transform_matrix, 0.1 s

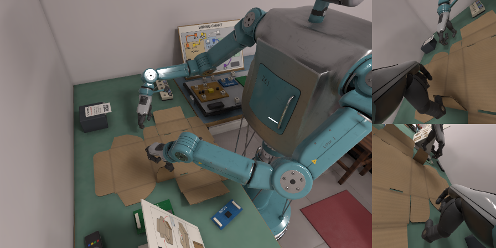R 533 -299 34, 7 9 -99, 61 79 11, 31, tips 16 15 107, 16 79 108, 6 44 74. L 550 -25 76, 6 -8 -99, -55 83 -10, 30, tips 16 -16 107, 16 -78 108, 6 -44 74. Base. Camera 662 467 728, -29 -68 -67, -92 39 1
right matrix: -0.792 0.607 0.068 0.533 0.611 0.787 0.087 -0.299 0.000 0.110 -0.994 0.034; gripper: 0.031; thumb: 0.016 0.015 0.107; index: 0.016 0.079 0.108; middle: 0.006 0.044 0.074
left matrix: -0.830 -0.555 0.055 0.550 -0.558 0.826 -0.083 -0.025 0.001 -0.100 -0.995 0.076; gripper: 0.030; thumb: 0.016 -0.016 0.107; index: 0.016 -0.078 0.108; middle: 0.006 -0.044 0.074
base: 0.000 0.000 0.000

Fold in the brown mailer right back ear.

right matrix: -0.795 0.603 0.064 0.533 0.607 0.790 0.086 -0.300 0.001 0.108 -0.994 0.034; middle: 0.006 0.044 0.075
left matrix: -0.676 -0.736 0.038 0.547 -0.737 0.674 -0.053 -0.029 0.014 -0.064 -0.998 0.084; thumb: 0.016 -0.015 0.107; index: 0.016 -0.079 0.108; middle: 0.006 -0.044 0.075
